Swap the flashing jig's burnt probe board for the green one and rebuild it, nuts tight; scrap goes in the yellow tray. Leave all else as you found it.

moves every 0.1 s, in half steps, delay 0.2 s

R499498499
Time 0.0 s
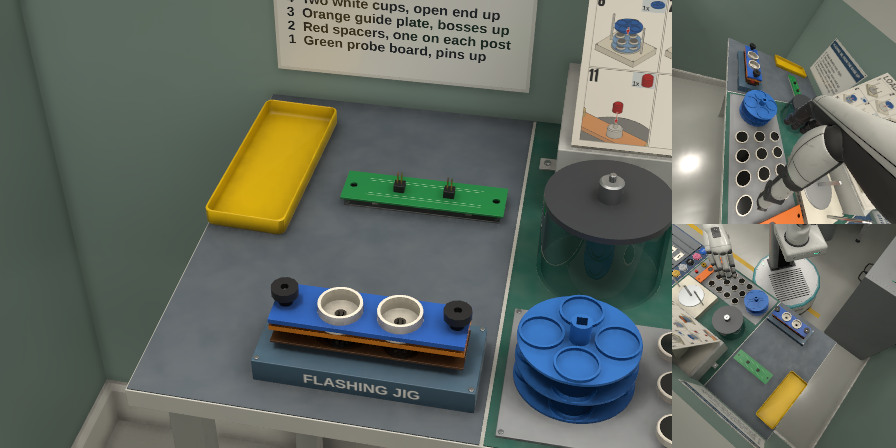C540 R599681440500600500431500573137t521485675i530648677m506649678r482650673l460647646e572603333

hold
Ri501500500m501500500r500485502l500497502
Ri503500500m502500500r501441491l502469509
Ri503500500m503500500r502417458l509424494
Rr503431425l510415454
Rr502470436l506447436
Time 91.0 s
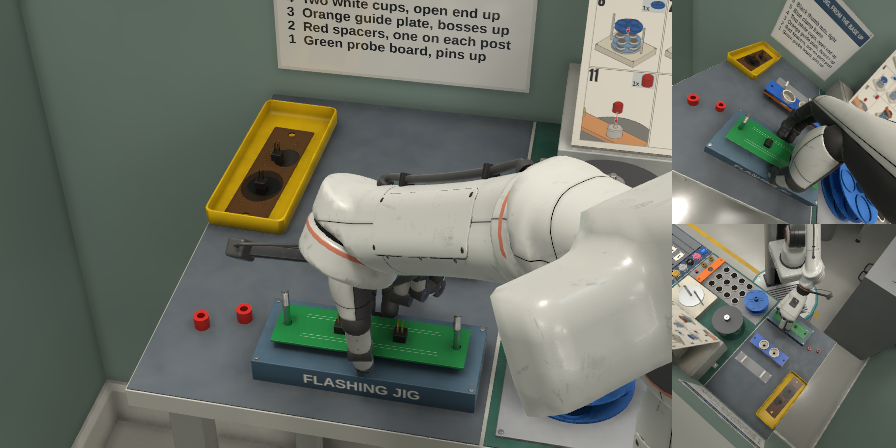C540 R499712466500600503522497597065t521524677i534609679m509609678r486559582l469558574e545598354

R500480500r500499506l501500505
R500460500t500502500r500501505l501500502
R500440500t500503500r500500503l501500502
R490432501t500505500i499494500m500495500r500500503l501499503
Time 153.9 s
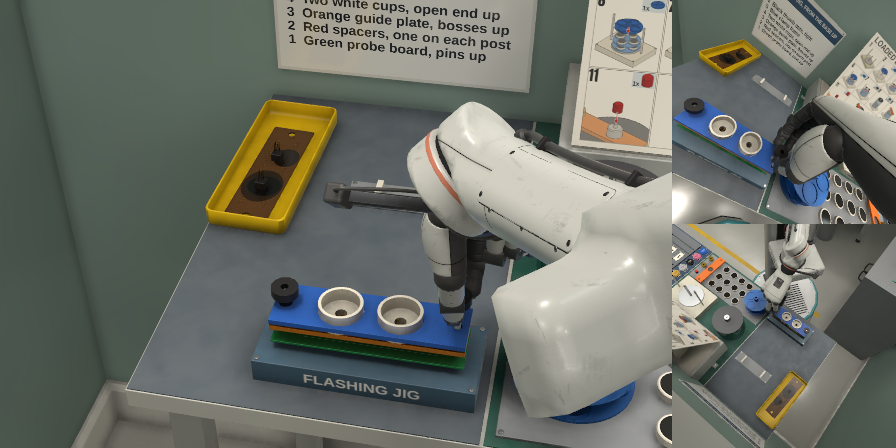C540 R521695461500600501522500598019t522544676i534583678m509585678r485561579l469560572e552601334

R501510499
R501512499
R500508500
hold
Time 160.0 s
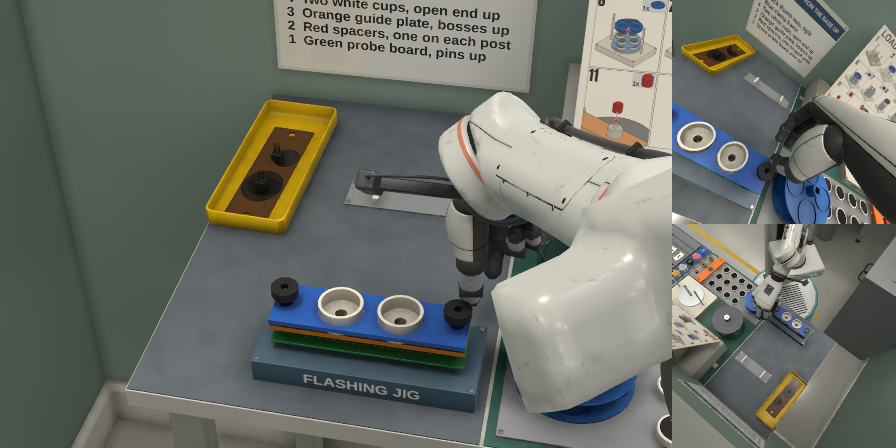C540 R528699468500600501521499598025t521549674i534595678m509595678r486557594l470555585e549600338

R443502520t507490502
R468500547t510498501
R501498558t509505500
R535500544t505509499
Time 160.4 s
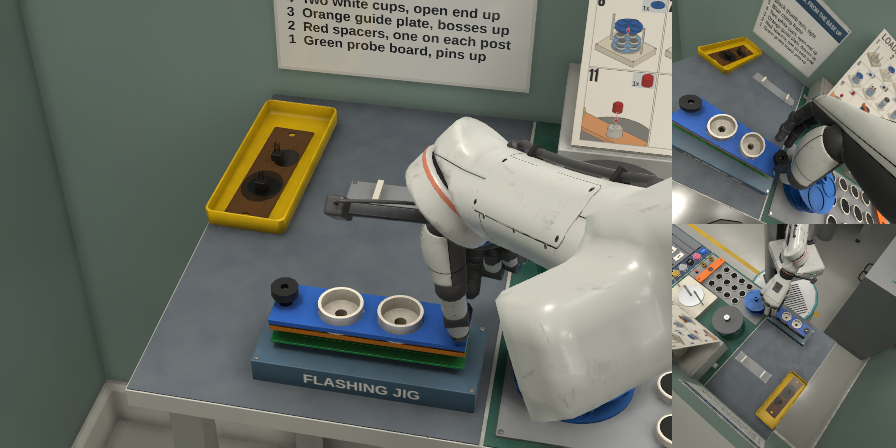C540 R518700466500600501521499598045t517528677i534595678m509595678r486557594l470555585e549599343

R557500514t500510499
R554498477t494508499
R534502449t491501500
R500504441t491494501
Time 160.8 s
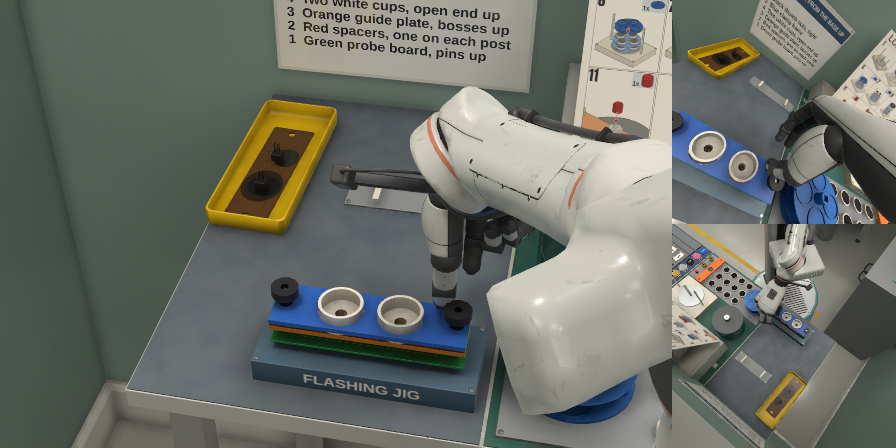C540 R525700473500600500522500598032t530542676i534595678m509595678r486557594l470555585e547599344

R463504452t495488502
R456502470t500486503
R472500489t508489502
R490500499t507496501
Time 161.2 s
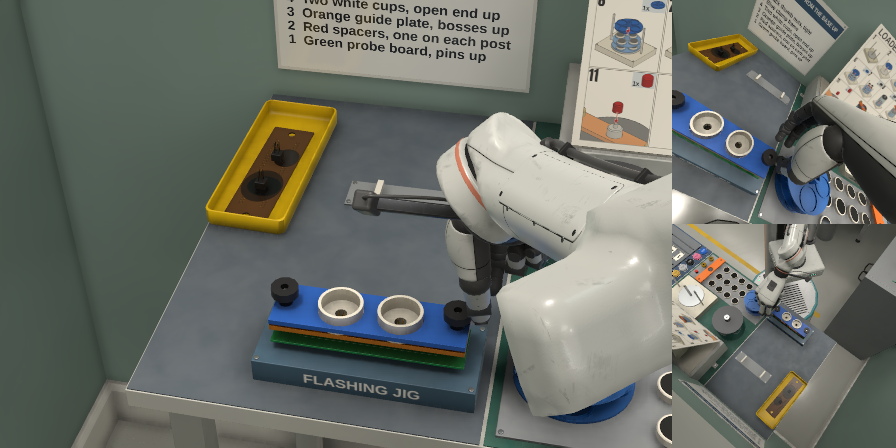C540 R524700463500600501521499598034t512540676i534595678m509595678r486557594l470555585e550600336

Rt504500500
Rt502503500
R490500507t500504500
R473500521
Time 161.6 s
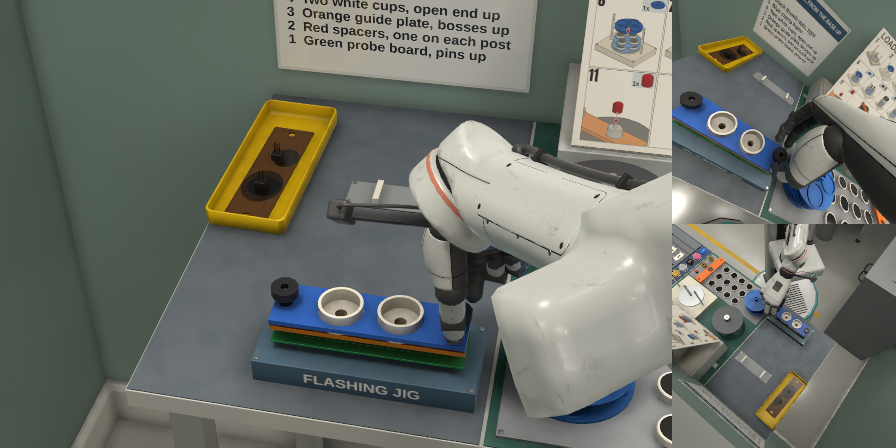C540 R522700462500600501521499598040t521534677i534595678m509595678r486557594l470555585e551600337

R473500538
R492500554t501505499
R520500548t500506499
R544498532
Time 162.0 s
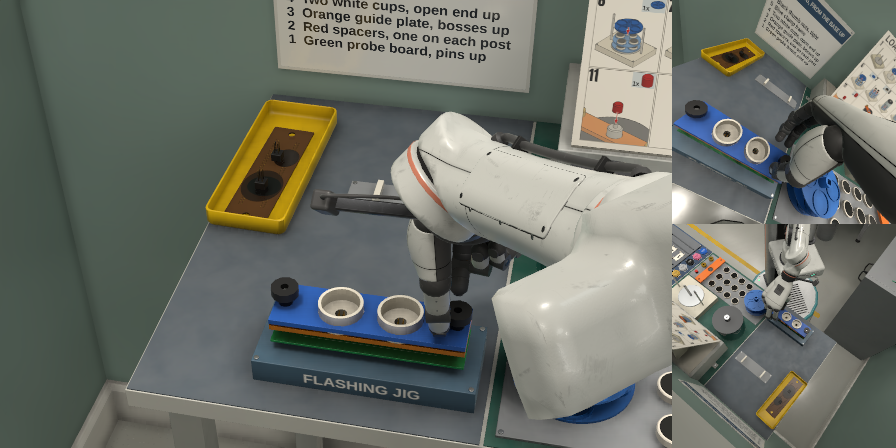C540 R517700468500600500521500598039t521535677i534595678m509595678r486557594l470555585e548599345

R552498507t498503499
R552500479t497500499
R532500459
R510500445t498496501
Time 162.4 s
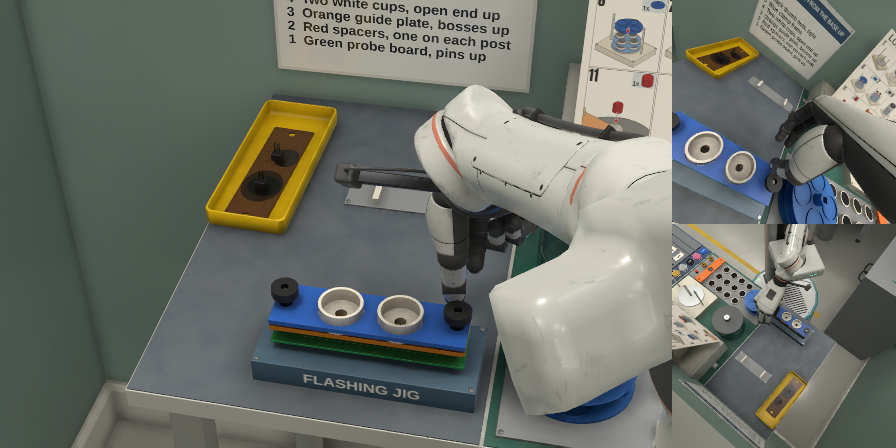C540 R526700473500600500521500598031t522542676i534595678m509595678r486557594l470555585e547599345

R482500451t500494501
R459500465t501493502
R449500492t503495501
R448500518t506497501
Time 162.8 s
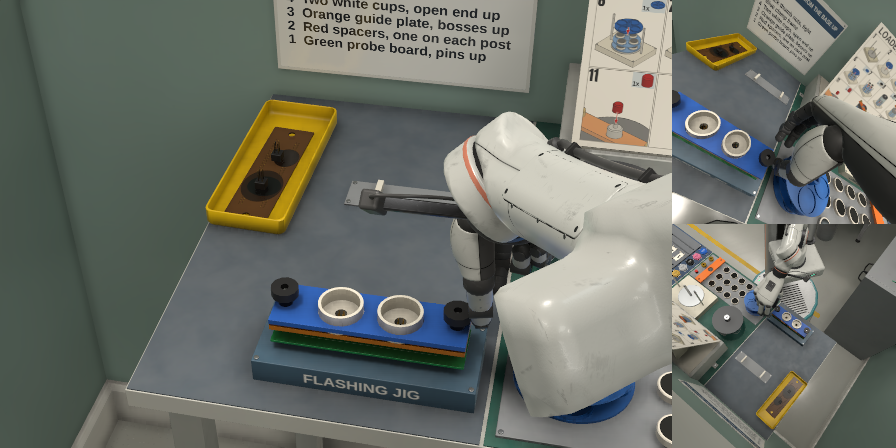C540 R526700464500600501521499598034t517540676i534595678m509595678r486557594l470555585e550600336

R465500541t505501500
R490500552t504504500
R520500548t501505500
R541498532
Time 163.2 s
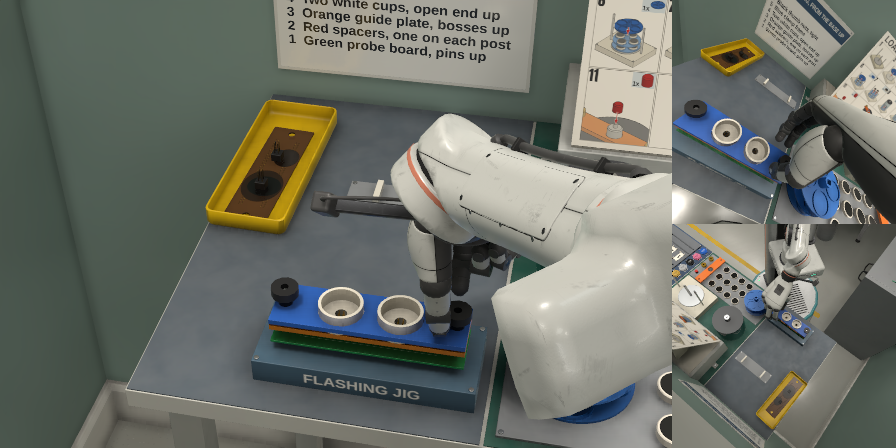C540 R518700468500600500521500598040t523534677i534595678m509595678r486557594l470555585e548599345

R552498507t497503499
R551500480t495501499
R534500458t495498500
R510502445t495494501
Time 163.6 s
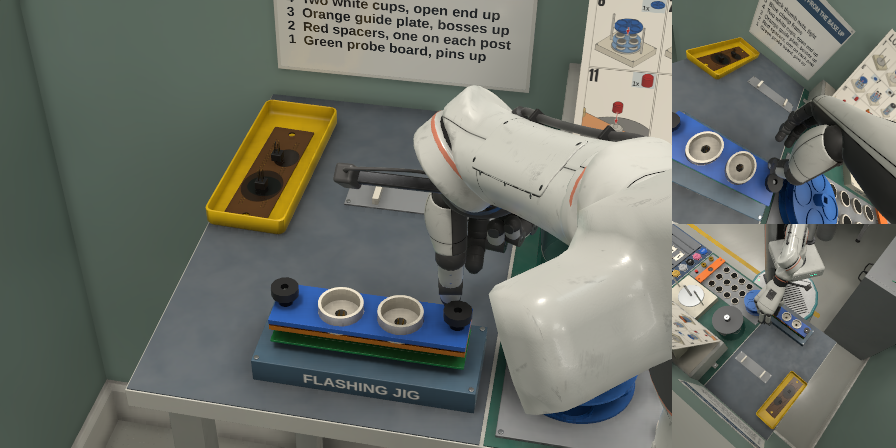C540 R526700473500600500521500598031t526542676i534595678m509595678r486557594l470555585e547599345

R483502449t498492501
R459500465t500493501
R458500477
R473498484t504498501
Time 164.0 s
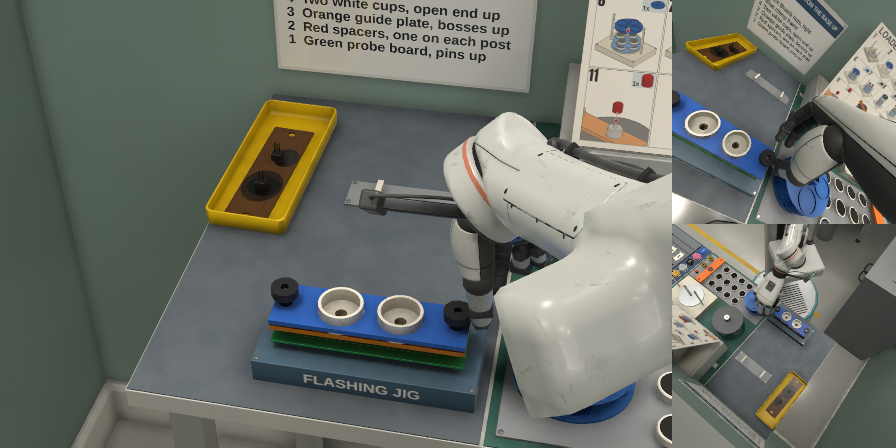C540 R525700463500600501521499598037t517536676i534595678m509595678r486557594l470555585e550600336

R492496489t502501500
Rt502503500
hold
hold
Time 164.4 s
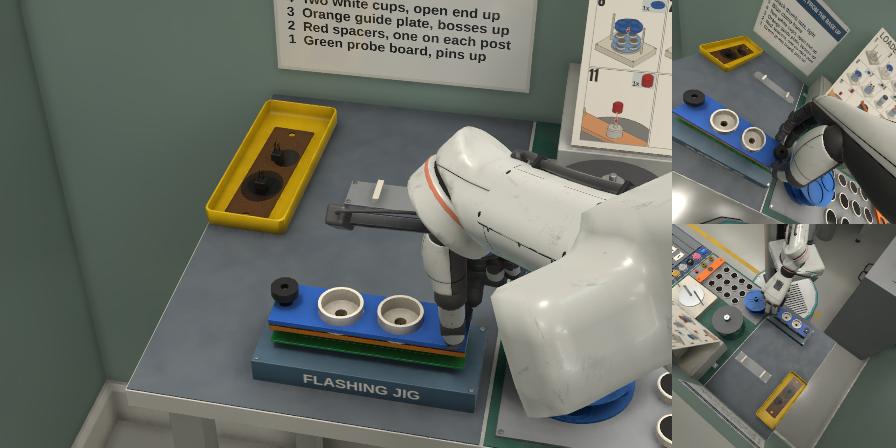C540 R522700461500600501521499598039t521535677i534595678m509595678r486557594l470555585e551600335

Rt500506500i500494500m500495500
hold
Rt500505500i500494500m500495500
Rt500505500i499494500m500495500
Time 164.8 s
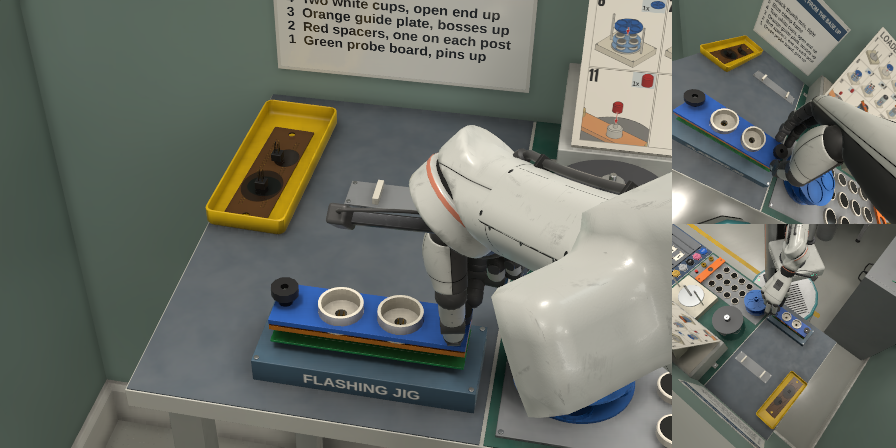C540 R522700461500600501521499598031t522540677i534592678m509592678r486557594l470555585e551600335

Rt500501500i500494500m500495500
Ri500499500m500495500
Rt500503499i500497499m500499499
R499500499t501519495i498490497m500493497r500500498l500501498
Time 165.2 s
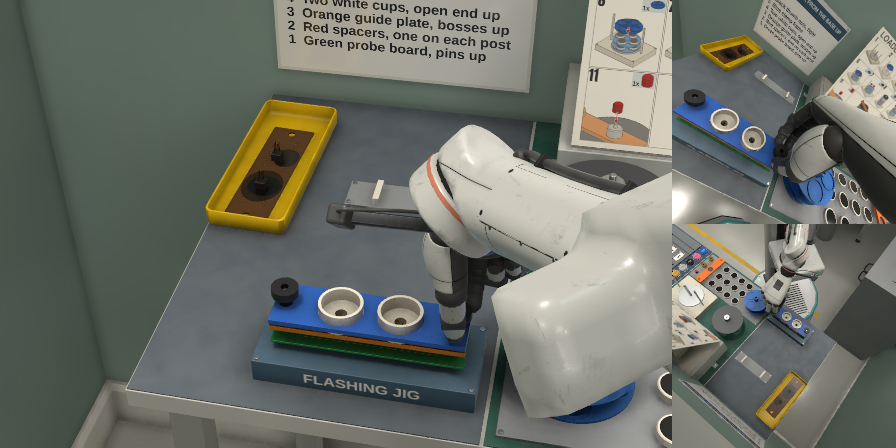C540 R522700461500600501521499598023t521542677i534587679m509586679r486557594l470555585e551600335

R499500499500504500500t503532490i497484495m500487494r500500496l501500496
R500500500500516500500t504533488i497483494m499486493r500500496l501501496
R500500500500530500500i497482494m499485494r500500496l501501496
R500500500500546500500t505534487i496482493m499484493r500500496l501501496
R500500500500558500500t505537485i496480492m499482492r500500496
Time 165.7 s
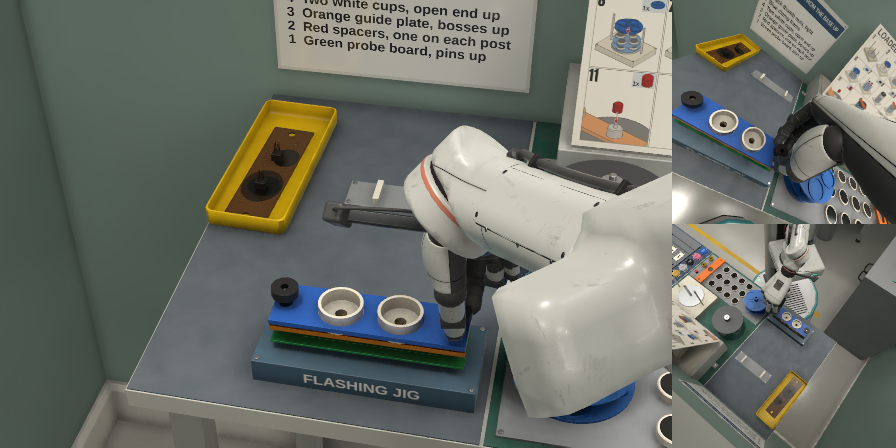C540 R521700460500600501530499596018t520546676i535585678m509585677r486557590l470556580e551600337

R501500501499564499500t506541483i495477492m499480491r500501496l500501497
R501500501499564499500t507543482i495477491m499479490r500501496l500501497
R501500501497566500500t507543481r500501496l500501497
R500498500497564500500r499501496l500501497
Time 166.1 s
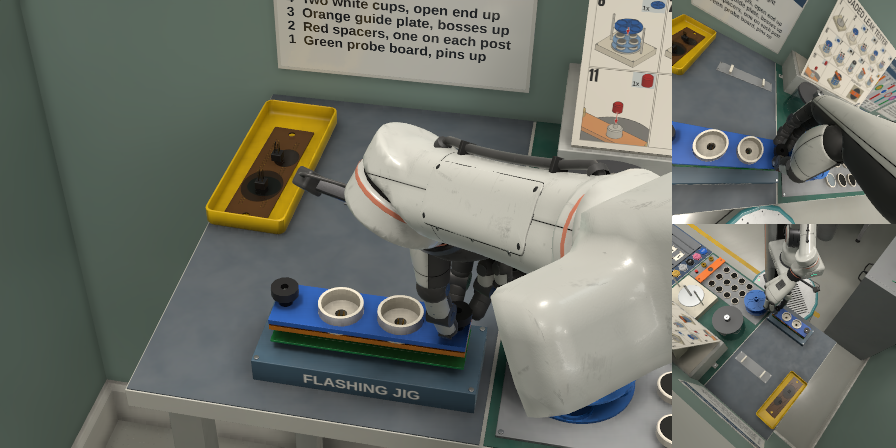C540 R521700461500600501567499574017t520546676i535585678m508585678r486557585l470557576e548598348

R500498500497564500500
R501500499497566500500r499502498l500501499
R501498499497564500500
R501498499497562500500
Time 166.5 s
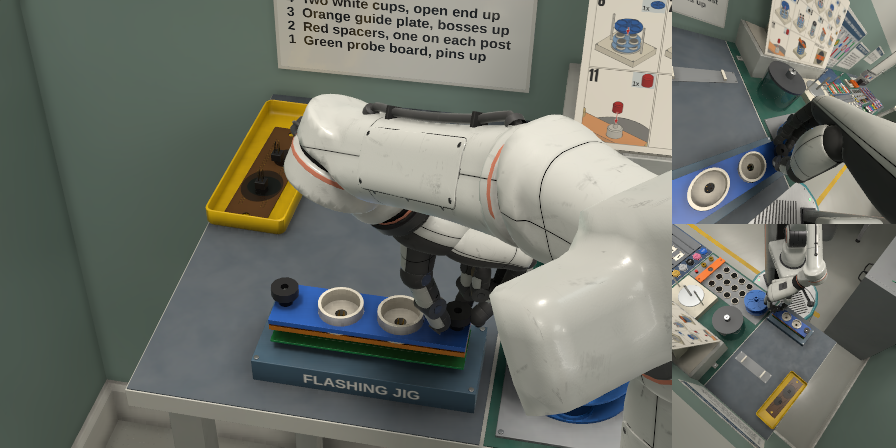C540 R521700461500600502596500528018t518546676i534584678m508585678r486559580l469559573e540599362

R501498499499552501500t512543482r500502499
R501498496499540501500
R501498496499524501500t516543482m499477489
hold
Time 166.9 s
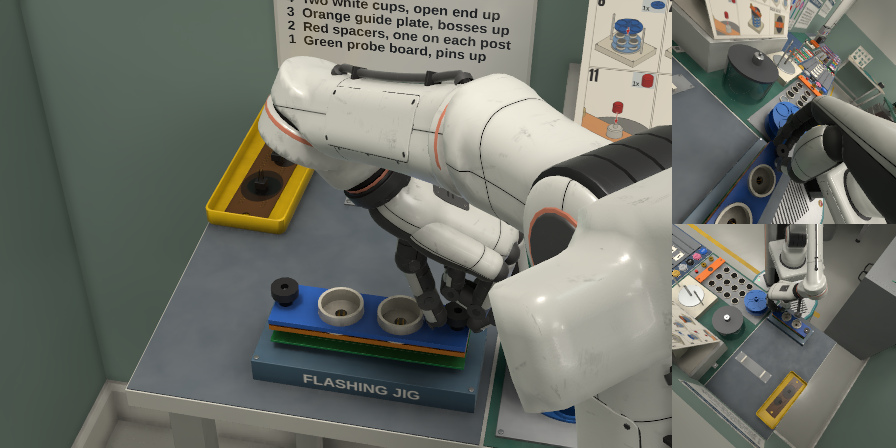C540 R521700461500600501599500489018t515547676i534584678m508587678r486561580l469559573e535601373

R501498496500502500500
Rt517544481
hold
Rt513534488i496483494m500482492
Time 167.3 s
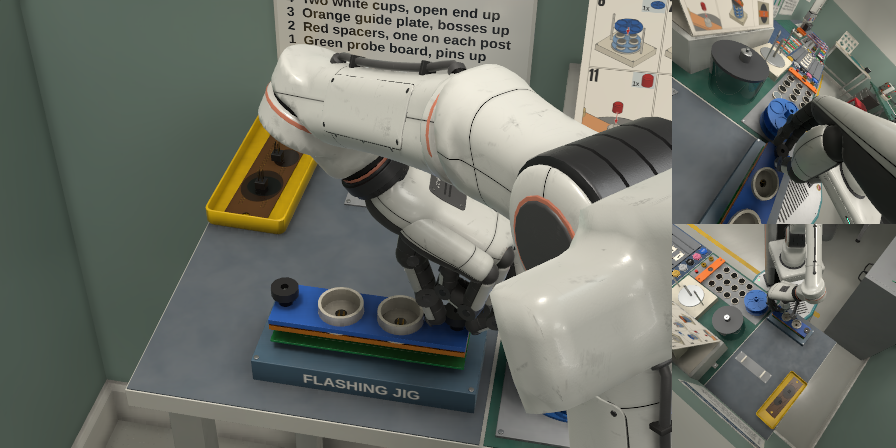C540 R521700461500600501599500486018t515546676i534584678m508587678r486561579l469559573e534601374

Rt504512497i499494498m500494498
Rt499500500i500501500m499500500
Rt500499500i500501500m499501500
Rt500499500i500502500m500502500
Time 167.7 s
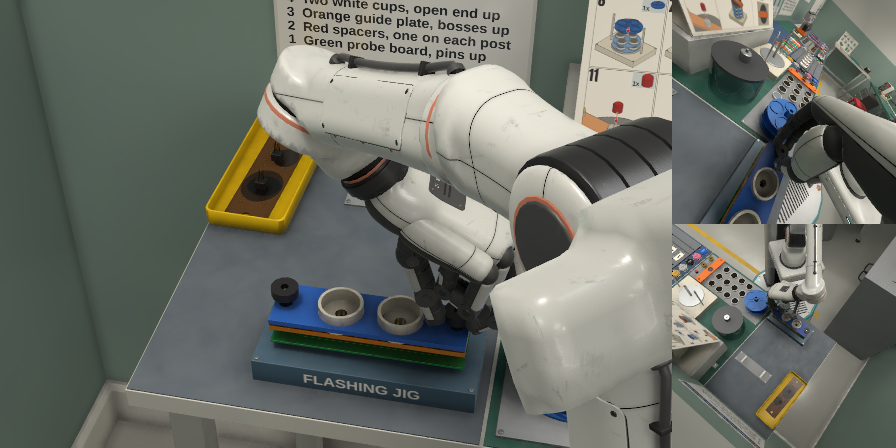C540 R521700461500600501599500486020t515545677i535585678m508588679r486561579l469559573e534601374

Rt500499500i500502500m500502500
Rt501495499i499506499m500505499r500499502l500499502
Rt504495499i499506499m501504499l500500504
Rt505497500m501502500r500497508l500499505
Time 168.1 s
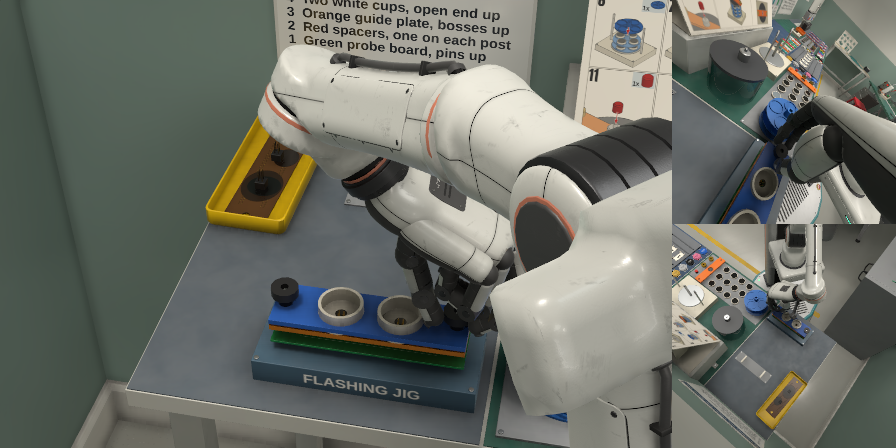C540 R521700461500600501599500485026t515542676i534588678m508591678r486561580l469559573e534601374

R500488500t504500500i500501500r500498506l502496506
R500472500t504501501l501497507
R500452497500496500500r500500503
R499434490500488500500t501499501i500502501m500501500r500500503
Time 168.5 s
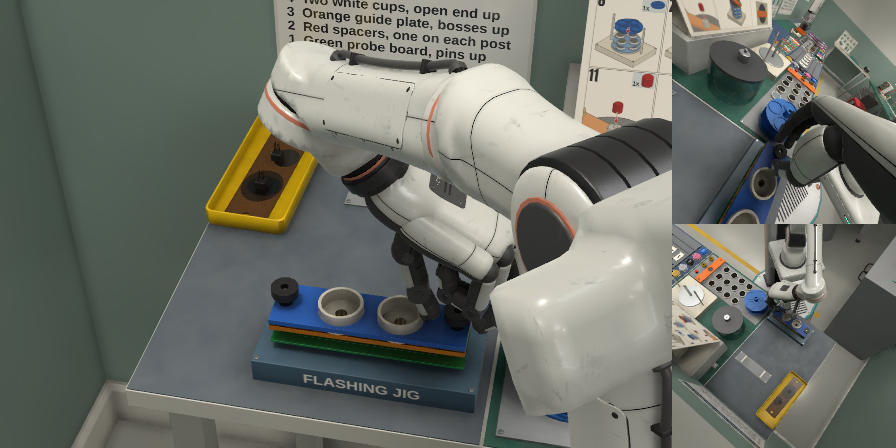C540 R521697461500600501599500486032t520540676i534592678m509593678r486558587l470555581e535601373

R497426477500474500500t500493500i500507500m500507499r500500503l501500502
R493428465499458499500t500487500i500512500m500513500r500500503
R491430458499450499500t500484500i500516500m500516500r500500503
R490430456500446500500t500483500i500517500m500517500
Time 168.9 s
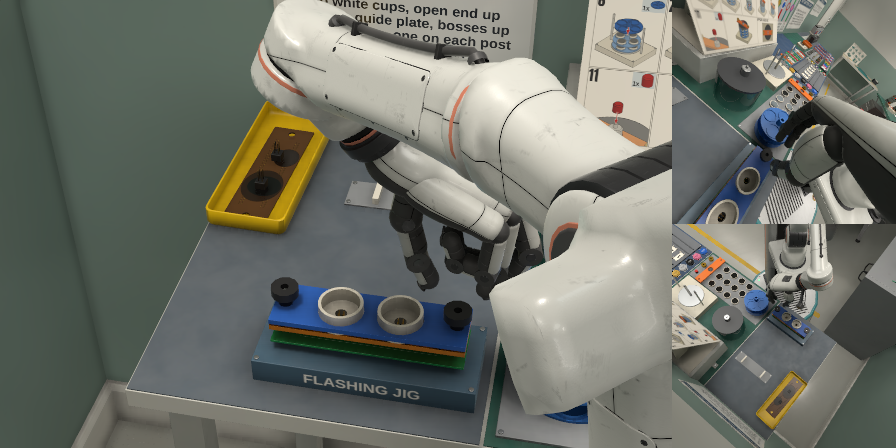C540 R520682456500600501600500505045t521534677i534599678m509600678r486558591l470555584e540599362

R491434458500446500500t500482500i500517500m500517500r500499502
R493438459500450500500t500483500i500516500m500516500
R494448466500460500500i500511500
R496462476500472500500
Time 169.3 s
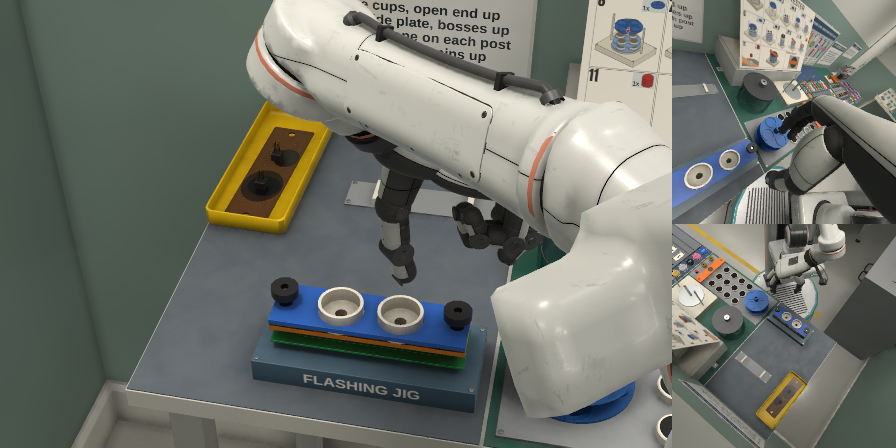C540 R518667447500600501590500544089t521511677i534622678m509622678r486557594l470555584e552599344

R496480487500484500500
R499492496499494501500
hold
hold
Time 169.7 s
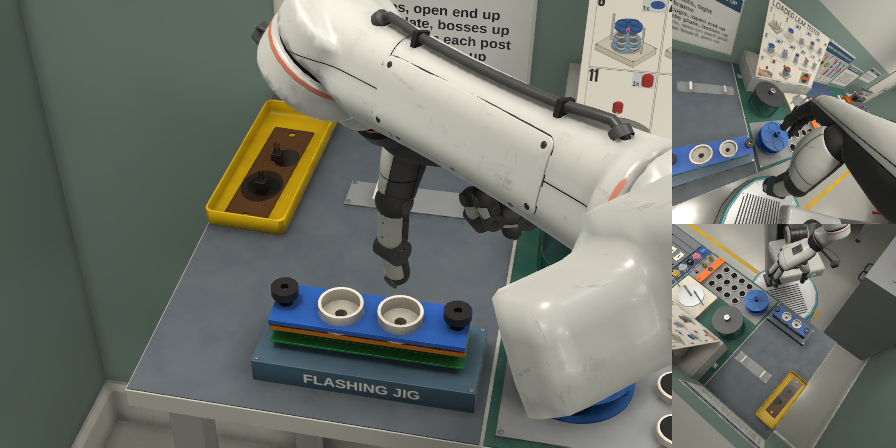C540 R517662443500600501582499557100t521506677i534627678m509627678r486557594l470555584e557600338

hold
hold
hold
hold
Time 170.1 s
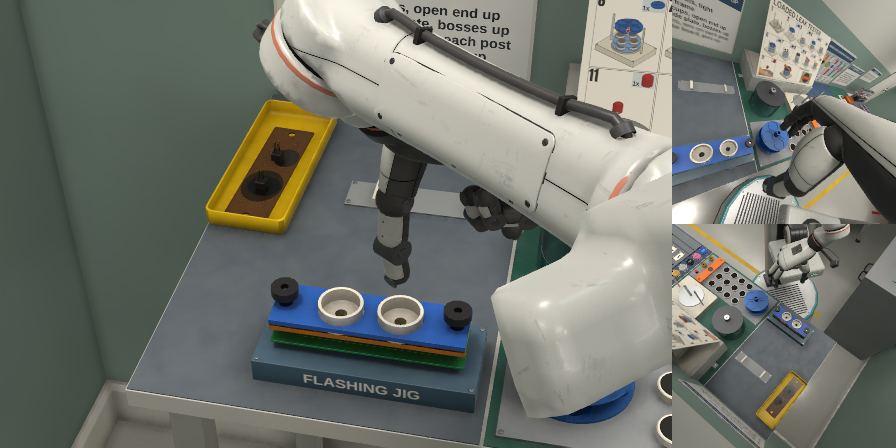C540 R518662443500600501582500557100t521506677i534627678m509627678r486557594l470555584e557600338

hold
hold
hold
hold
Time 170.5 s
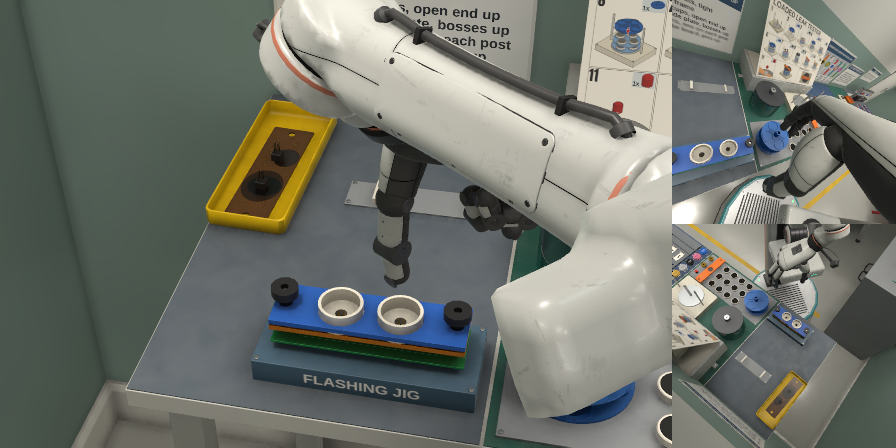C540 R518662444500600501582500557100t521506677i534627678m509627678r486557594l470555584e557600338

hold
hold
hold
hold
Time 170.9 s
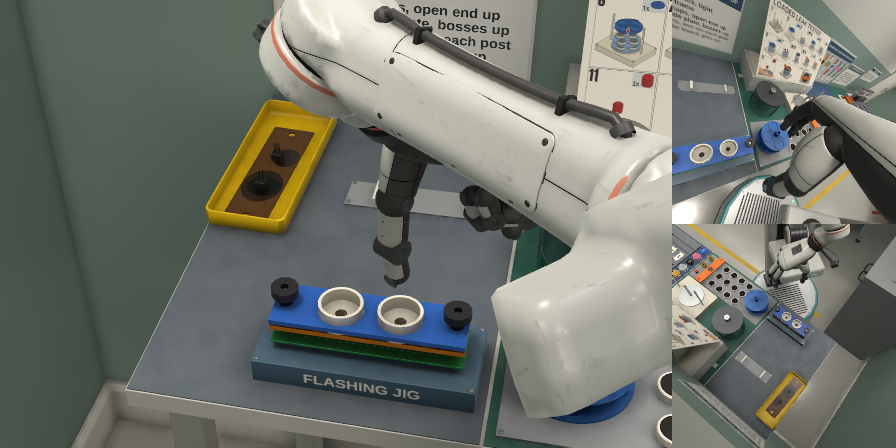C540 R518662444500600501582500557100t521506677i534627678m509627678r486557594l470555584e557600338

done
